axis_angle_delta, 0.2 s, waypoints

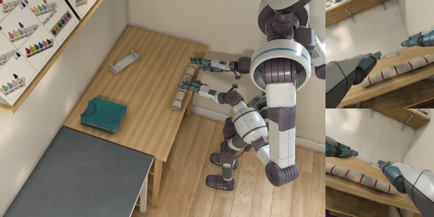R 311 -163 852, 50 15 -86, 86 -19 47, 35, tips 73 128 92, 38 177 119, 6 189 126. L 328 7 850, 46 -24 -86, -88 -2 -47, 35, tips 72 -128 91, 38 -177 119, 6 -189 126. Base. Camera 303 1218 2302, 11 -59 -80, -97 -25 6

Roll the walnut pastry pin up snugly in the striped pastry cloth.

done
